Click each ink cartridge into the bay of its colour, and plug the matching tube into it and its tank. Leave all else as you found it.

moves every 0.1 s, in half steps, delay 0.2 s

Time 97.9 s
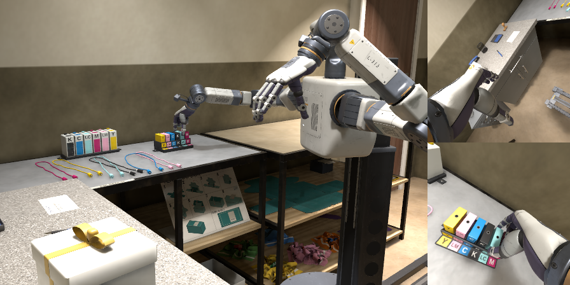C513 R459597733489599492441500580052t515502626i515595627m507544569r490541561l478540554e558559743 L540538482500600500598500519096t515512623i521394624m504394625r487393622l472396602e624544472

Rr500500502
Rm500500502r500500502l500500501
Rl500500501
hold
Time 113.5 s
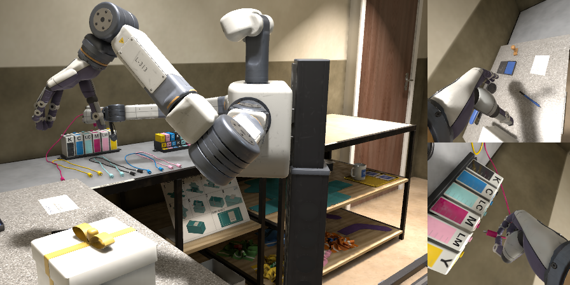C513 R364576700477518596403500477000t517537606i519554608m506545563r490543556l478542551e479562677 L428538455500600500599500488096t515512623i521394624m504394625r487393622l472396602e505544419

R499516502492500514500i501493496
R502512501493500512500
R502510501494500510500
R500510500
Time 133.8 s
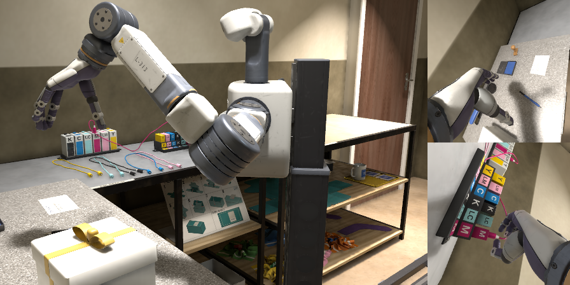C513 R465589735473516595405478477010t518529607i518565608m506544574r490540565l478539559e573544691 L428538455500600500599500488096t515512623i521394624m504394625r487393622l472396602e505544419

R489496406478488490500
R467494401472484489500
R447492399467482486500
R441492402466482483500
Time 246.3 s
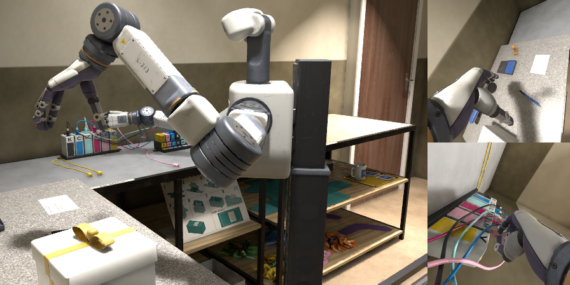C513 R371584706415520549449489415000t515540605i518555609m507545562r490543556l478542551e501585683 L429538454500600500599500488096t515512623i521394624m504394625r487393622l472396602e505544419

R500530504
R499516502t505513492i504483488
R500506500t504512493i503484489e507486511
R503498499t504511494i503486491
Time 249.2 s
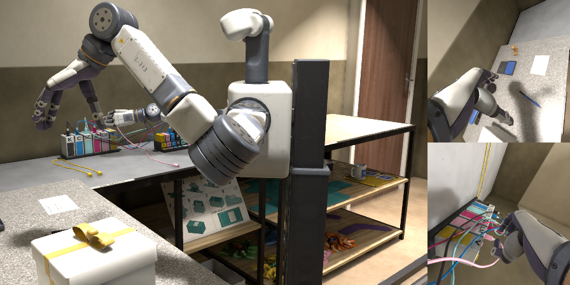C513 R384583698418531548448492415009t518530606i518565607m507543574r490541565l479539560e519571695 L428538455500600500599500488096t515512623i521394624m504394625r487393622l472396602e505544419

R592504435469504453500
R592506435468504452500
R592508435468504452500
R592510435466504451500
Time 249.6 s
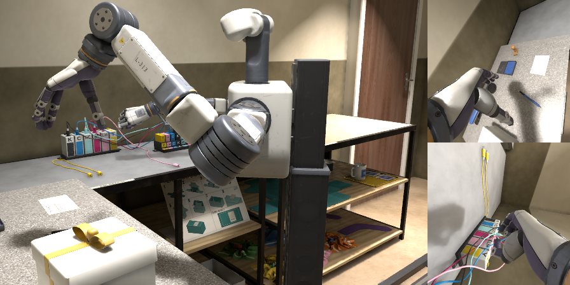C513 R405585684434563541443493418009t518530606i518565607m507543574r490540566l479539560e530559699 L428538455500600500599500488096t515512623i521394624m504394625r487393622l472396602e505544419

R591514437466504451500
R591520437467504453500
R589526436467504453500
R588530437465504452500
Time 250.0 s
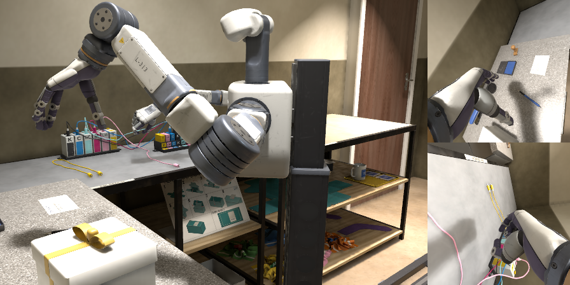C513 R426589670463589524438496421009t518530606i518565607m507543574r490540566l479539560e536552699 L428538455500600500599500488096t515512623i521394624m504394625r487393622l472396602e505544419

R587532439464506454500
R584536442465506457500
R574540450465506460500
R559544460467506461500
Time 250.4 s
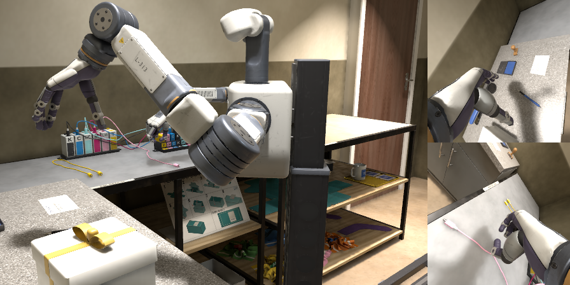C513 R447597656495600502434498425009t518530606i518565607m507543574r490540566l479539560e541547699 L428538455500600500599500488096t515512623i521394624m504394625r487393622l472396602e505544419

R534544476472504468500
R512538491481502477500
R501524498489502487500
hold
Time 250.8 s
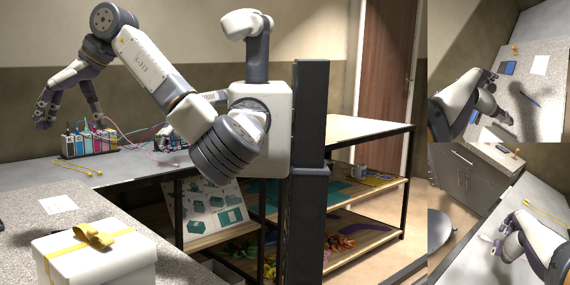C513 R458606648520596480431500428009t518530606i518565607m507543574r490540566l479539560e540549699 L428538455500600500599500488096t515512623i521394624m504394625r487393622l472396602e505544419

hold
hold
R503508499
R504518498
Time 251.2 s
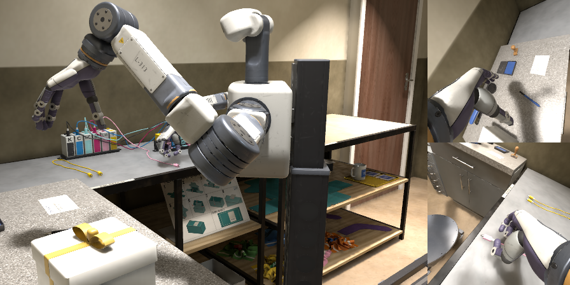C513 R459607648524594477430500428009t518530606i518565607m507543574r490540566l479539560e539550699 L428538455500600500599500488096t515512623i521394624m504394625r487393622l472396602e505544419

R506528494501500503500
R504534493
R505534496502500501500
R503530499
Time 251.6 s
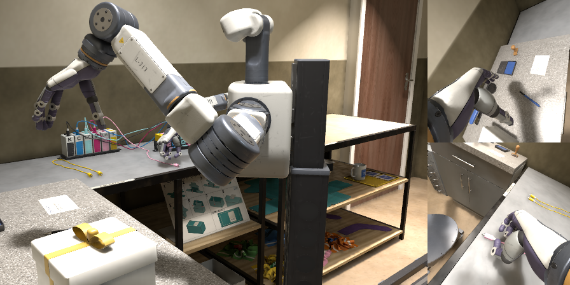C513 R459612647523595478430500428009t518530606i518565607m507543574r490540566l479539560e540551699 L428538455500600500599500488096t515512623i521394624m504394625r487393622l472396602e505544419

R500522500
R500514500
R500506500
hold
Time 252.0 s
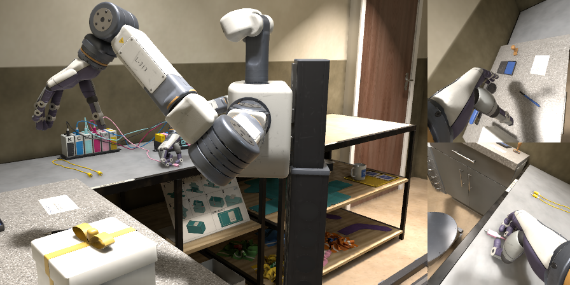C513 R460618647523595478430500428009t518530606i518565607m507543574r490540566l479539560e539552699 L428538455500600500599500488096t515512623i521394624m504394625r487393622l472396602e505544419

hold
R500504500t500504500i501495500
R500506500
hold
Rt499503501i500496501
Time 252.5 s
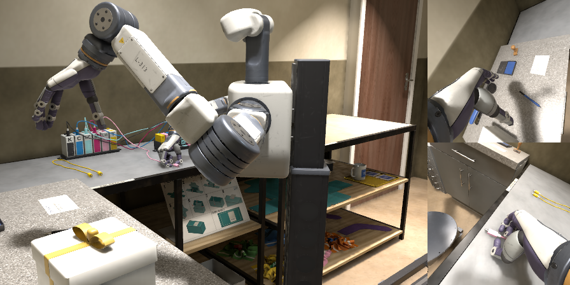C513 R460618647522595478430500428005t518532606i518561607m507543574r490540566l479539560e539552699 L428538455500600500599500488096t515512623i521394624m504394625r487393622l472396602e505544419

Ri500496501
Ri500496501
Rt499502500i500495500
Rt500503500i501495500
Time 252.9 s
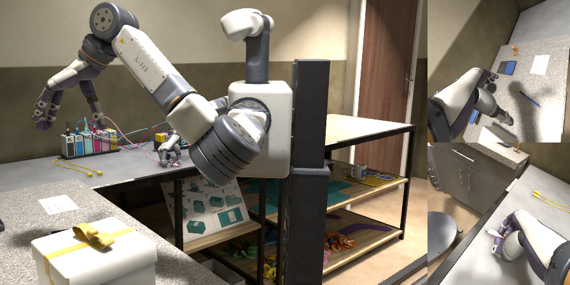C513 R460618647522595478430500428000t518535606i519557608m507543574r490540566l479539560e539552699 L428538455500600500599500488096t515512623i521394624m504394625r487393622l472396602e505544419

R500502500t499501500i500498500
R500494500t500502499i501498499r500500499l500500499
R500482500t500505496i501495496m500500497r500500497l501500497
R500470500t501507496i501494496
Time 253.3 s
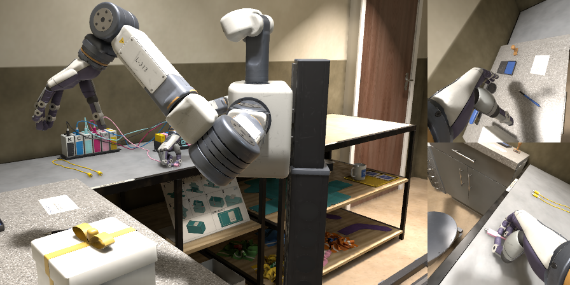C513 R460617647522595478430500428000t518535607i519555608m507543574r490540566l479539560e539552699 L428538455500600500599500488096t515512623i521394624m504394625r487393622l472396602e505544419

R501464498t501505498i501495498m500500497r500500497
R500464500t500503499i500497499m500500497r500500497l501500497
R499470502m500500497
R500478500i500496498m500500497r500500497
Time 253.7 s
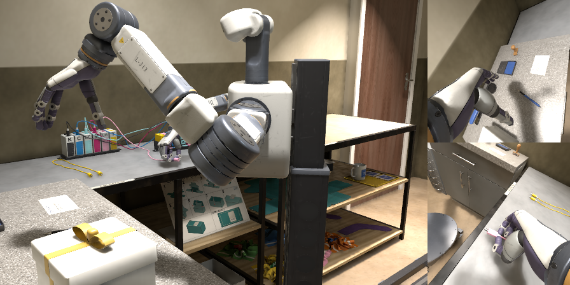C513 R460610646522595478430500428000t518536606i519554607m507543570r490540562l479539556e540550699 L428538455500600500599500488096t515512623i521394624m504394625r487393622l472396602e505544419

R500488500m500500497r500500497l500501498
hold
R500500500m500500497r500501498
Rt501504498m500501498l500501499
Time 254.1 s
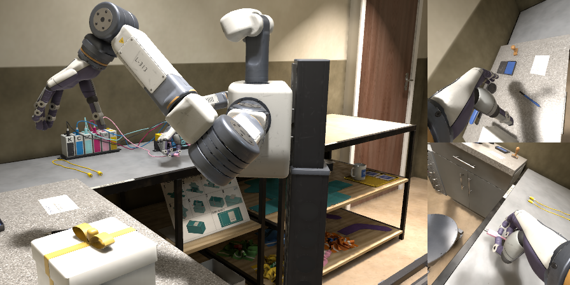C513 R460607647522595478430500428000t517536606i519553607m507543566r491540559l479540553e541549699 L428538455500600500599500488096t515512623i521394624m504394625r487393622l472396602e505544419

R500496500502500501500
R501478507508506509500m500501499r499501499l500501499
R498458520518512517500
R493446549531518527500e554430489
R488448578540522534500r500502499e559426481
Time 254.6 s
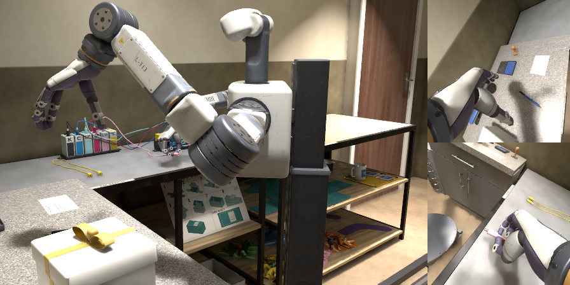C513 R459604648518597482428500430000t518536606i519553607m507544564r490541558l479541552e544543699 L428538455500600500599500488096t515512623i521394624m504394625r487393622l472396602e505544419

R484448597548526537500
R483452599551528536500
R480456599553526532500i501496498
R480460597552526530500t501506498i501495498m500500499l500501499
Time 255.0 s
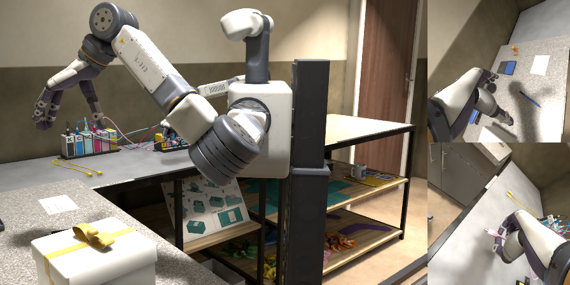C513 R455593666493599512417500444000t518536606i519553607m507545564r490543557l479541552e557527694 L428538455500600500599500488096t515512623i521394624m504394625r487393622l472396602e505544419

R479464598556526527500t501507497i501494497e512486491
R478470600560526525500t501508497i501493497
R475476601559528522500t501509496i502492496r500500499
R474480603560528520500t501510495i502491495
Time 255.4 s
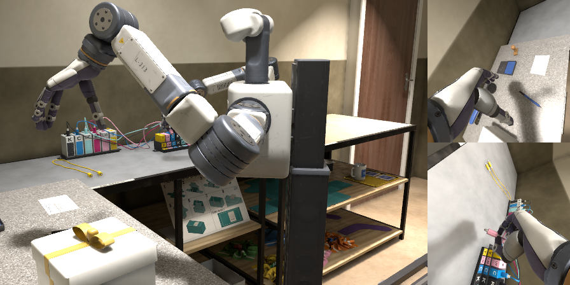C513 R451584688479583552408501461000t518536606i519553607m507545563r490543557l478542551e560523692 L428538455500600500599500488096t515512623i521394624m504394625r487393622l472396602e505544419

R472482602562528517500
R472486599564528513500m500501499
R477502581558526508500
R482518561552524506500
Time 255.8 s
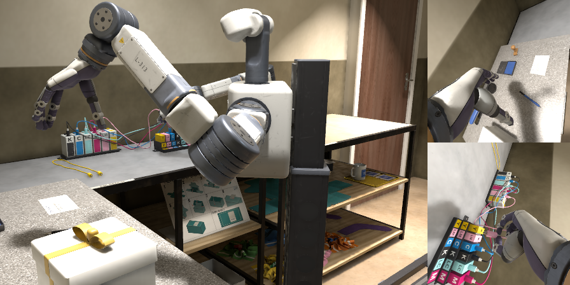C513 R446579709481554582402500478000t517537606i522553608m507544563r490543556l478542551e555530695 L428538455500600500599500488096t515512623i521394624m504394625r487393622l472396602e505544419

R490530534542518503500
R496532511527512501500
R499520502513506501500t501508496i499492495
Rt501505498i498495497
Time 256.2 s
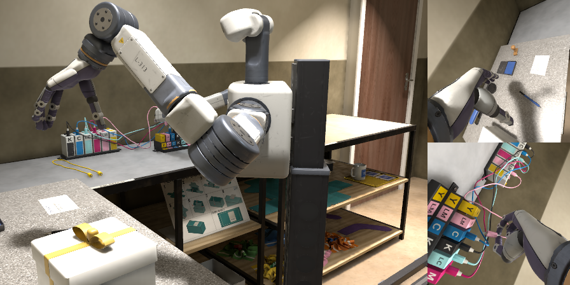C513 R442581723495518598400500495000t517537606i522553608m507545562r490543556l478542551e543546699 L428538455500600500599500488096t515512623i521394624m504394625r487393622l472396602e505544419

Rt501504499i499496498
Rm500499501
hold
Rt501506497i501494497r500500501
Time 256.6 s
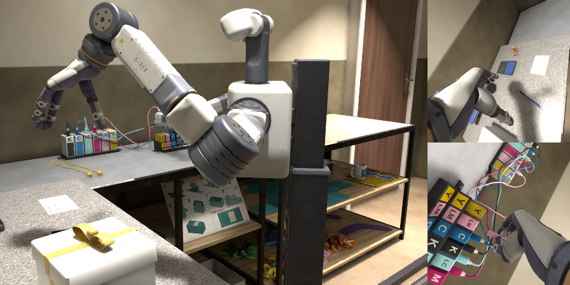C513 R442582723497514599400500497000t517537606i519553608m507545562r490543556l478542551e543547699 L428538455500600500599500488096t515512623i521394624m504394625r487393622l472396602e505544419

R500504500497500505500t501507496i501493496
R500508500494500510500r499500500
R502512501492500514500
R502514501489500515500t502507497
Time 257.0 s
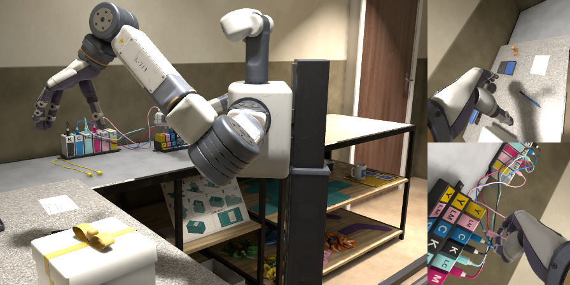C513 R442583723496516599400497497000t517537606i519553608m507544563r490543557l478542551e543547699 L428538455500600500599500488096t515512623i521394624m504394625r487393622l472396602e505544419

R501512498489500515500
R501510498491500511500
R500510500
R500510500499500502500
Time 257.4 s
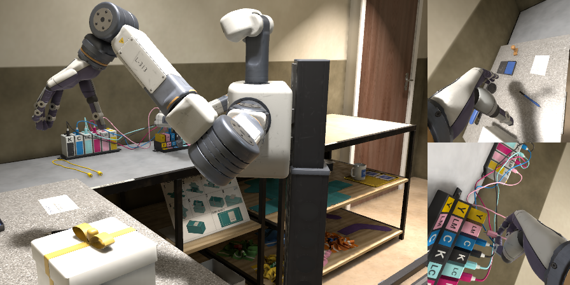C513 R442586723494522597401487497000t517537606i519553608m507544563r489543556l478542551e543546699 L428538455500600500599500488096t515512623i521394624m504394625r487393622l472396602e505544419

R500510500
R502512501
R502514501
R501518503t502508496i502492495m500501499
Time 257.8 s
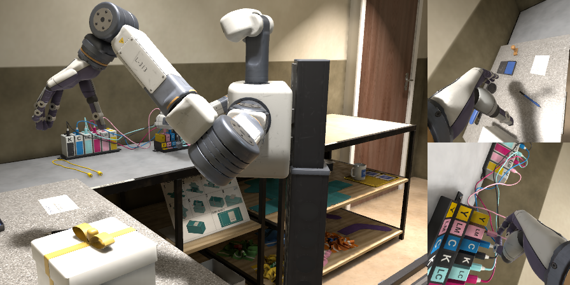C513 R442587723494523597401485497000t517537606i519553608m507544563r489543556l478542551e543547699 L428538455500600500599500488096t515512623i521394624m504394625r487393622l472396602e505544419

Rt502510495i502491494
Rt502511494i502489493
Rt502512494i501487492
Rt502512493i501486491
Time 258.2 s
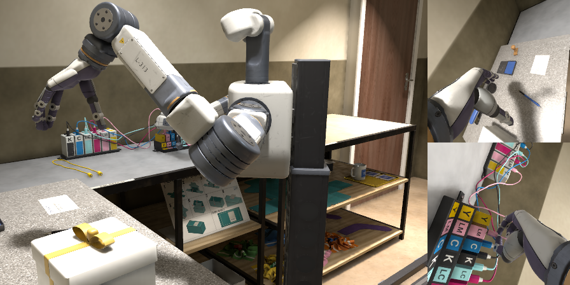C513 R442588723494522597401484497000t517538606i521554609m507545562r489543556l478542551e542547699 L428538454500600500599500488096t515512623i521394624m504394625r487393622l472396602e505544419

R501514498t503515491i503484489
R502520497t504516490i504483488
R503530495
R504540493i504482487
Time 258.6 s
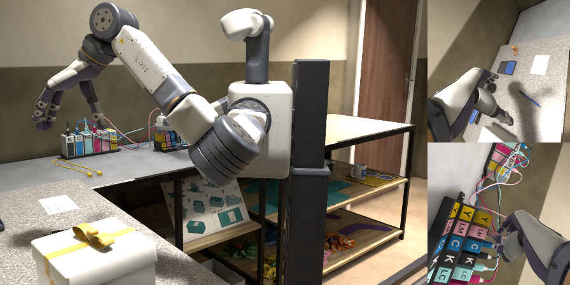C513 R443588723494523597401484497000t516539605i519554609m507545562r489543556l478542551e542547699 L428538454500600500599500488096t515512623i521394624m504394625r487393622l472396602e505544419

R504546493
R504546498
hold
hold
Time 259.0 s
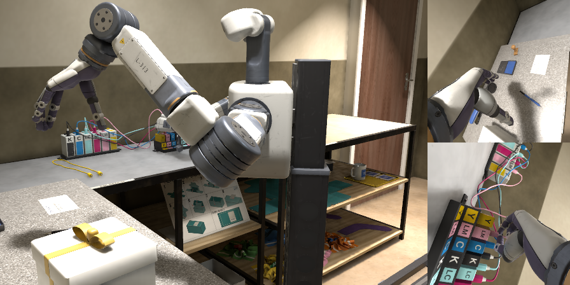C513 R443590722494522597402483497000t514540605i519555609m507545562r489543556l478542551e542549699 L428538454500600500599500488096t515512623i521394624m504394625r487393622l472396602e505544419

R502538497
R502536497
R501524498t506512493i504483489
R501512498t505510494i503484490
R501502498t505510495i503485491
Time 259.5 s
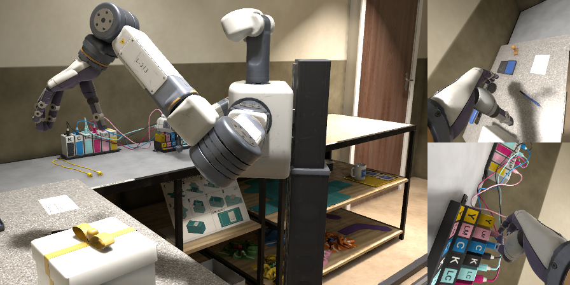C513 R443590722494522597402482498000t514540605i518555609m507545562r489543556l478542551e542549699 L428538454500600500599500488096t515512623i521394624m504394625r487393622l472396602e505544419

R501496498t504509495i503486492
R501496498
R501496498t503509495i502487492
Rt503509495
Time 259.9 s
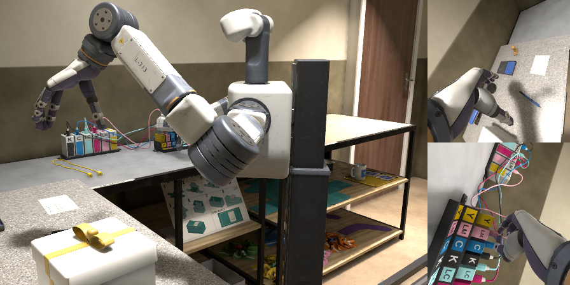C513 R443590722494524597401485497000t516539606i519555609m507545562r489543556l478542551e542548699 L428538455500600500599500488096t515512623i521394624m504394625r487393622l472396602e505544419

hold
Rt502509495
R501498498i501488492
R501496498
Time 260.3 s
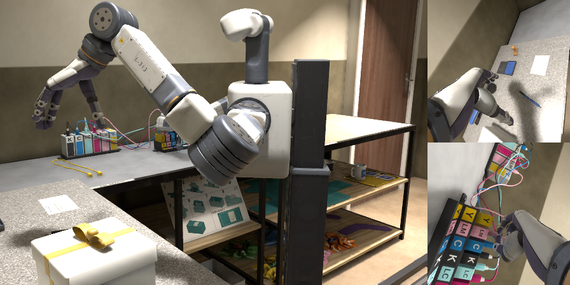C513 R443589722494523597401485497000t517539606i520555610m507545562r489543556l478542551e542547699 L428538455500600500599500488096t515512623i521394624m504394625r487393622l472396602e505544419

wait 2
R501498498t501507496i502490494m500499501
Rt501501498i501498496m500499505r501499504l500499501
Rt500494501i499507498m499499507l501499504
Rt501492501i499510499m499498509r500498508l501498505
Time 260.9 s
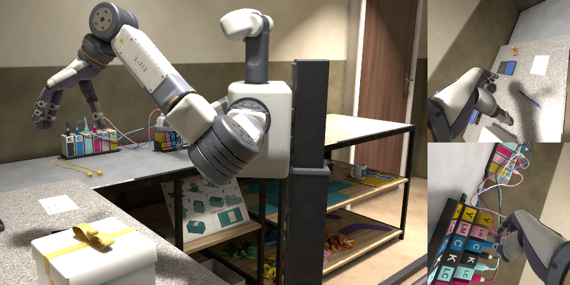C513 R443589722494523597401485497000t517538606i519554609m507545563r489543556l478542551e543547699 L428538455500600500599500488096t515512623i521394624m504394625r487393622l472396602e505544419

R501500489t500491501i498510500m500498505
R502502480t500495500i499505500m500499504
R503502463496498500500t500499500i500501500m500500502r500500502l500500502
R500500443491494500500m500501503r500500502
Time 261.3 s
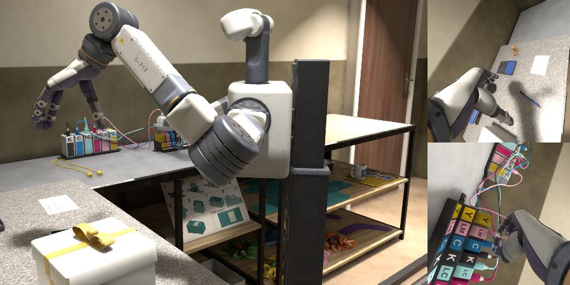C513 R443589721494523597401485497008t518530607i518564608m506542572r490540564l479540556e542548699 L428538455500600500599500488096t515512623i521394624m504394625r487393622l472396602e505544419

R486496419480488498500m500501502l500500502
R469496400469482494500
R453494397461476492500l500500501
R435492399455474490500
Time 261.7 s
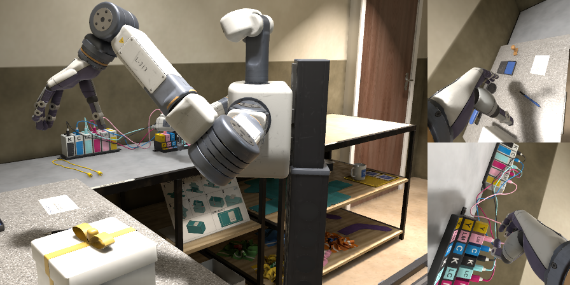C513 R441589706488533593401486492009t518530607i518564608m506543574r490540566l478540558e541550699 L428538455500600500599500488096t515512623i521394624m504394625r487393622l472396602e505544419

R430492400454472488500l500499501
R429494402455472486500e437544494
R427498401453472485500
R426500403453474482500
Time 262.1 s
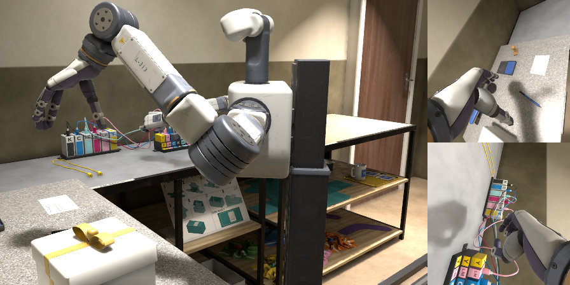C513 R428589684476562574403489477009t518530607i518564608m506543574r490540566l478539559e530559699 L428538455500600500599500488096t515512623i521394624m504394625r487393622l472396602e505544419

R426506403455474479500l501500500
R426510403456474480500
R427514406459476479500
R425518405458476476500
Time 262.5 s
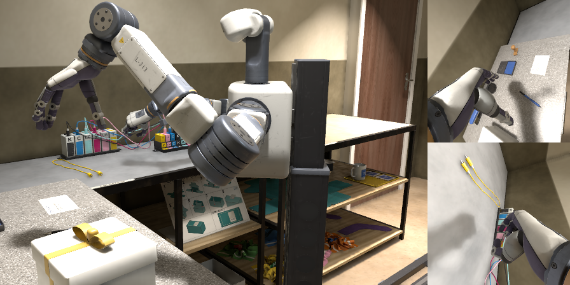C513 R412590662475586544408493462009t518530607i518564608m506543574r490540566l479539559e510569693 L428538455500600500599500488096t515512623i521394624m504394625r487393622l472396602e505544419

R427522406459476475500
R425526405460476473500
R425528405463476472500
R426530407464478470500
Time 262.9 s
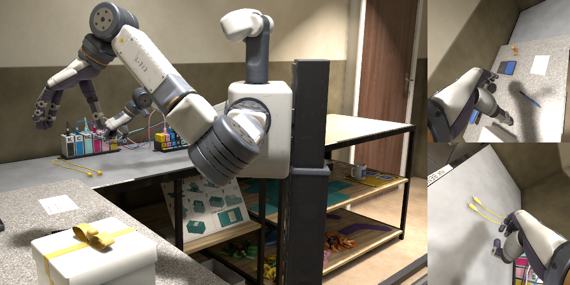C513 R397595640487598512415496448009t518530607i518564608m506543574r490540566l479539559e488575680 L428538455500600500599500488096t515512623i521394624m504394625r487393622l472396602e505544419

R433536420465478469500
R445542439469480469500
R467542465475484475500
R486534488482490483500
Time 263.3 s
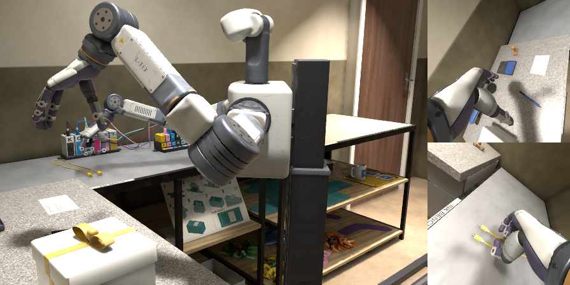C513 R384600621508599488424499436009t518530607i518564608m506543574r490540566l479539559e472576665 L428538455500600500599500488096t515512623i521394624m504394625r487393622l472396602e505544419

R497520501492496491500
hold
R501502503
hold
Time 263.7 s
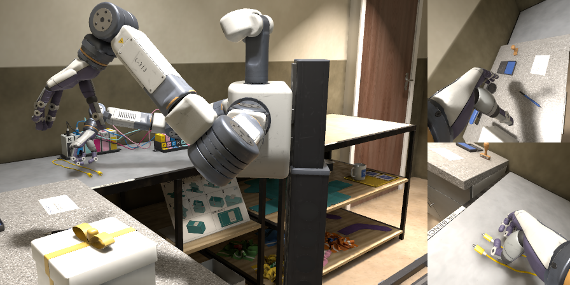C513 R380607616524594476430500429009t518530607i518564608m506543574r490540566l479539559e464574653 L428538455500600500599500488096t515512623i521394624m504394625r487393622l472396602e505544419

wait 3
R499502502
hold
R500500500
hold
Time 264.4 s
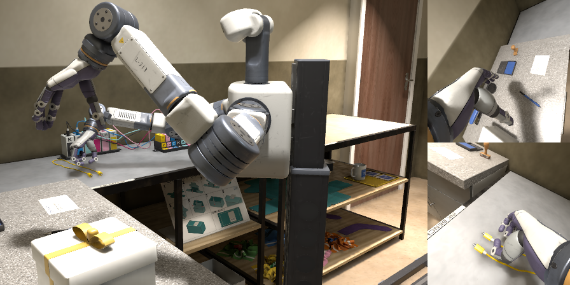C513 R380608617523594477429500429009t518530607i518564608m506543574r490540566l479539559e464574653 L428538455500600500599500488096t515512623i521394624m504394625r487393622l472396602e505544419

hold
R503510499
R504518498
R505528496502500501500
R506534494
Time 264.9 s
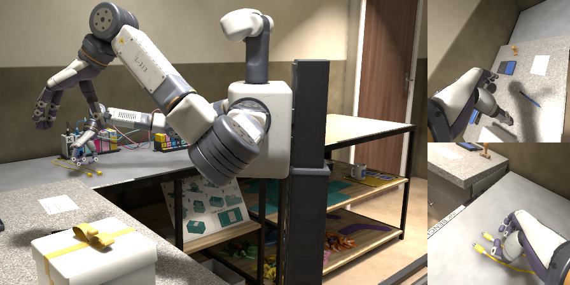C513 R381609616523594477429500429009t518530607i518564608m506543574r490540566l479539559e464575653 L428538455500600500599500488096t515512623i521394624m504394625r487393622l472396602e505544419

R505536496501500503500
R502530497
R501520498
R500514500
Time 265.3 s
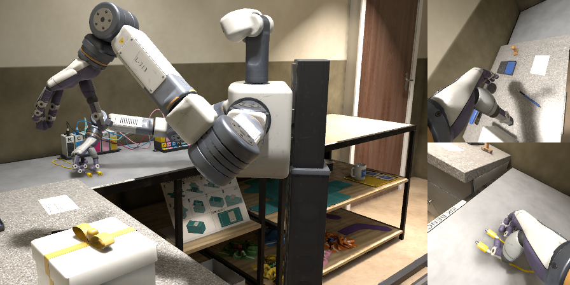C513 R381616615522595478429500429009t518530607i518564608m506543574r490540566l479539559e466579653 L428538455500600500599500488096t515512623i521394624m504394625r487393622l472396602e505544419

hold
R500504500
hold
Rt499499500
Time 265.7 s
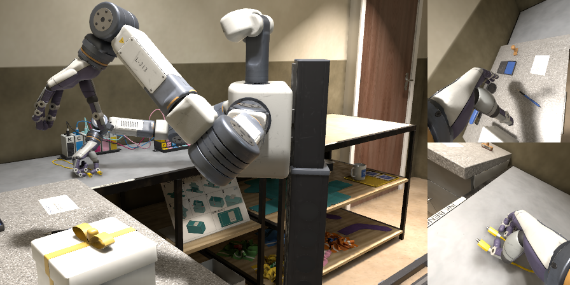C513 R381618615522595478429500429009t518530606i518564608m506543574r490540566l479539559e466580653 L428538455500600500599500488096t515512623i521394624m504394625r487393622l472396602e505544419

Rt499505500i500495500
R500506500
R500508500i500495500
Ri501495500
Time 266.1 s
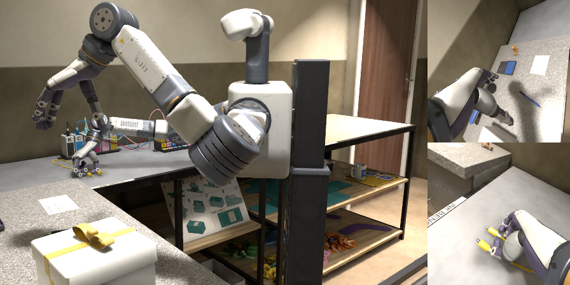C513 R381618615522595478429500429007t518531606i518562608m506543574r490540566l479539559e466580653 L428538455500600500599500488096t515512623i521394624m504394625r487393622l472396602e505544419

Ri501495500
Ri501495500
Rt499503500i500495500
Rt499503500i500495500
